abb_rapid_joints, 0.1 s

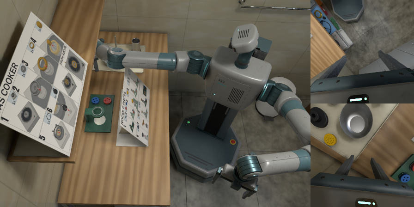R joints 106 53 101 71 72 71 98, 165 -894 67, 0 1 -100, 61 79 0, 67. L joints 119 28 -101 82 115 -96 53, 645 160 347, 0 0 -100, 0 100 0, 128. Torso joints 656. Base. Camera 1101 -14 1505, -50 -22 -84, -45 89 4
T_ROB_R: MoveAbsJ [106.1,52.9,101.3,71.2,71.9,71.1,97.8], vmax, fine, tool0;
T_ROB_R: g_MoveTo 67.4;
T_ROB_L: MoveAbsJ [118.8,27.9,-100.8,82.1,114.6,-96.5,53.3], vmax, fine, tool0;
T_ROB_L: g_MoveTo 128.0;
Set_torso [656.0];
Set_base [0.0,0.0,0.0];

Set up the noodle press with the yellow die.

T_ROB_R: MoveAbsJ [105.2,61.7,100.0,61.7,72.0,73.3,103.6], vmax, fine, tool0;
Set_base [0.0,0.1,0.0];
